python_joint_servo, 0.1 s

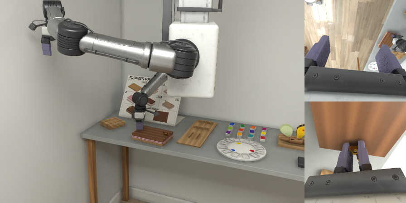R joints 12 70 -62 108 50 -55 42, 287 -419 56, 0 0 -100, -3 100 0, 15. L joints 100 7 -79 67 -86 101 45, 595 -18 560, 4 -6 -100, -27 -96 5, 94. Torso joints 680. Base. Camera -1 1304 774, 12 -95 -30, -99 -13 1
right.servo_j([0.217, 1.230, -1.078, 1.880, 0.868, -0.957, 0.737])
right.gripper.move(0.015)
left.servo_j([1.737, 0.129, -1.376, 1.166, -1.502, 1.761, 0.785])
left.gripper.move(0.094)
torso.move(0.680)
base.move(0.000, 0.000, 0.000)

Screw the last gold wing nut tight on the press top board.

right.servo_j([0.164, 1.220, -1.010, 1.880, 0.866, -0.976, 1.206])
right.gripper.move(0.017)
